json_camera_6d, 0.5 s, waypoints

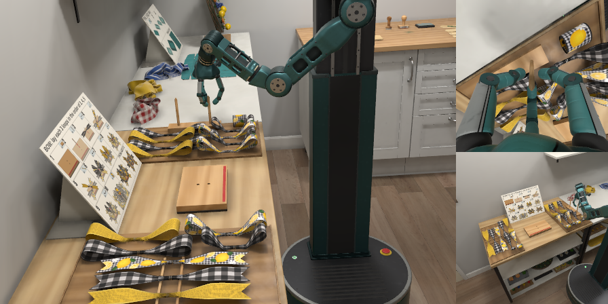R -71 -188 1961, 7 90 42, 50 33 -80, 26, tips 0 -22 153, 18 11 152, -18 11 152. Base. Camera 1633, -7 -90 -42
{"arm": {"position": [-0.071, -0.188, 1.961], "rotation": [0.863, -0.270, 0.427, 0.500, 0.335, -0.799], "gripper": 0.026, "thumb": [0.000, -0.022, 0.153], "index": [0.018, 0.011, 0.152], "middle": [-0.018, 0.011, 0.152]}, "base": [0.000, 0.000, 0.000]}

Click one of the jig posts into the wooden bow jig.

{"arm": {"position": [-0.069, -0.161, 1.974], "rotation": [0.863, -0.268, 0.428, 0.500, 0.336, -0.798], "gripper": 0.015, "thumb": [0.000, -0.016, 0.152], "index": [0.013, 0.008, 0.152], "middle": [-0.013, 0.008, 0.152]}, "base": [0.000, 0.000, 0.000]}
